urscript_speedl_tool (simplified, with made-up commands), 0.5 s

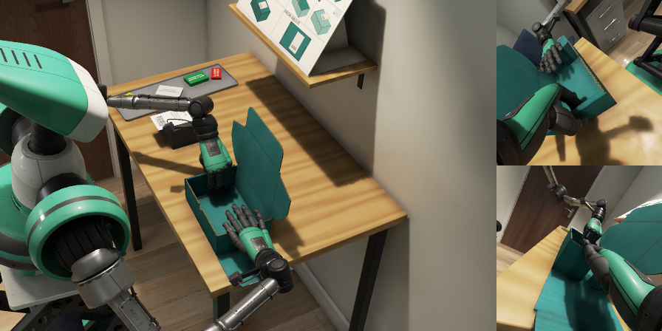R -1 1246 1081, -30 83 48, -26 -55 79, 26, tips 49 106 73, 26 140 101, 4 154 102, -17 145 97, -43 128 76. L -81 1211 1290, -1 100 8, -40 -8 91, 6, tips 16 -33 125, 22 -53 123, 6 -54 123, -10 -43 53, -22 -42 50. Base. Camera 1255, 1 66 75, 100 -2 0

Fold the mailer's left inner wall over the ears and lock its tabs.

right: speedl(in_tool([0.000, 0.000, 0.000, 0.00, 0.00, 0.00]), a=5)
right: rq_move(179)
right: set_thumb([0.000, -0.001, 0.002])
right: set_index([0.000, 0.000, 0.000])
right: set_middle([0.000, 0.000, 0.000])
right: set_ring([0.000, 0.000, 0.000])
right: set_little([0.005, -0.006, 0.014])
left: speedl(in_tool([0.001, -0.001, 0.003, 0.00, 0.00, 0.00]), a=5)
left: rq_move(254)
left: set_thumb([-0.001, 0.005, 0.002])
left: set_index([0.000, -0.002, 0.000])
left: set_middle([0.000, -0.002, -0.001])
left: set_ring([0.000, 0.000, 0.000])
left: set_little([0.000, 0.000, 0.000])
set_base([0.000, 0.000, -0.002])
